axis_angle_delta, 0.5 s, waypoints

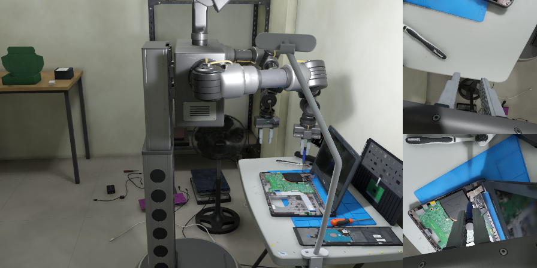R 511 43 131, 0 0 -100, 98 -22 0, 11. L 373 215 115, 0 0 -100, -100 -4 0, 33. Base. Camera 0 -1473 803, 4 93 -36, 100 -4 1

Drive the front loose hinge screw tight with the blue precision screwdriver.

right position: -0.1 0.0 0.0; rotation: 0.00 0.00 1.00 65.8; gripper: 0.0
left position: 0.0 0.0 0.0
base: 0.0 0.0 0.0
